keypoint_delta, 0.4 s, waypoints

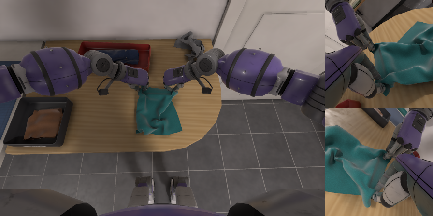R 41 573 341, 0 99 13, -100 -1 9, 0, tips 15 38 123, 17 53 124, 7 45 62, -10 43 56. L -88 573 341, 0 99 14, -99 2 -11, 0, tips 14 -40 124, 16 -55 125, 7 -45 62, -10 -44 56. Base. Head 0 66. Camera 639, 0 91 41, 100 0 0

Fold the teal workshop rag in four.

R497530530506499511506499511t502513495i502486494m500500501r500500500 L502530529494499512494499512t503484494i503516493m500501500r500500500 B500500500 E500499
